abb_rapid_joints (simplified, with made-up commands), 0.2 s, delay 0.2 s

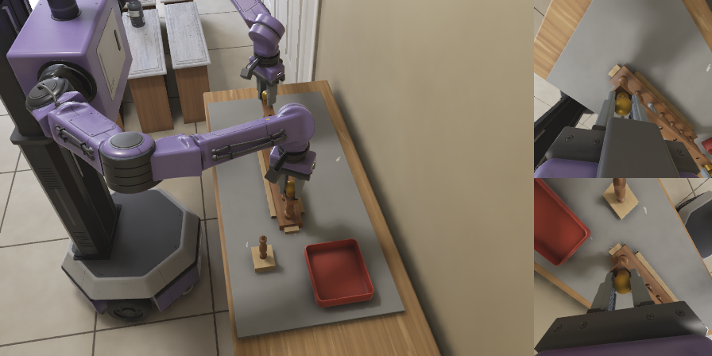R joints 106 52 67 85 72 97 113, 568 -314 143, 0 1 -100, -92 39 0, 28. L joints 108 17 67 85 83 89 -104, 522 33 143, 0 0 -100, 65 -76 0, 28. Torso joints 637. Base. Camera 487 -1022 988, 2 66 -75, 100 -3 0
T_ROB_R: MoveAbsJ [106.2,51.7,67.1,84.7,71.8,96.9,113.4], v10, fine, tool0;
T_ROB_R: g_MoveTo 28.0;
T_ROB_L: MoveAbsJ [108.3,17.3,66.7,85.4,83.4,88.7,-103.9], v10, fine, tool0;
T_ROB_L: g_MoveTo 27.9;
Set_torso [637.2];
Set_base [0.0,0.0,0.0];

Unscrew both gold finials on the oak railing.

T_ROB_R: MoveAbsJ [108.9,50.9,63.2,84.7,74.7,94.8,55.2], v80, fine, tool0;
T_ROB_R: g_MoveTo 18.1;
T_ROB_L: MoveAbsJ [107.1,17.7,68.2,85.3,81.4,90.1,-45.3], v30, fine, tool0;
T_ROB_L: g_MoveTo 1.5;
